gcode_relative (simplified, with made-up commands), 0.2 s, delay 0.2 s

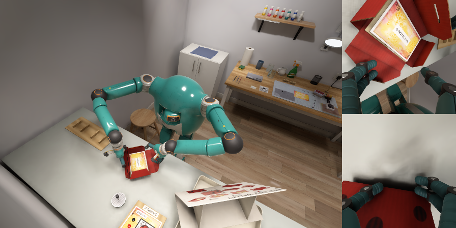R 502 -127 34, 1 1 -100, -50 -86 -2, 59, tips 0 -39 137, 12 37 138, -12 38 138. L 383 24 84, -5 -57 -82, -10 -81 57, 88, tips 0 53 146, 12 -52 147, -12 -52 147. Base. Camera 857 366 981, -66 -32 -68, -50 86 7

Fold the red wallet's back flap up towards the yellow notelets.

T1 G91 G1 X3.7 Y-15.0 Z5.0 A1.1 B-1.1 C-1.0 S59.8
T2 G91 G1 X1.5 Y-2.3 Z-11.2 A5.6 B-9.7 C-6.9 S88.4
